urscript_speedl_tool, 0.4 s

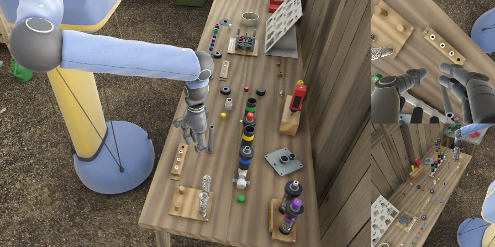R 34 884 790, 0 100 2, -41 -1 91, 25, tips 0 -24 176, 15 23 178, -15 23 178. Base. Camera 1019, 0 70 71, 100 0 0

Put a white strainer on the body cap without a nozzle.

speedl(in_tool([0.082, 0.062, 0.089, 0.01, 0.04, -1.68]), a=5)
rq_move(213)
set_thumb([0.000, 0.000, 0.000])
set_index([0.000, 0.000, 0.000])
set_middle([0.000, 0.000, 0.000])
set_base([0.000, 0.000, 0.000])
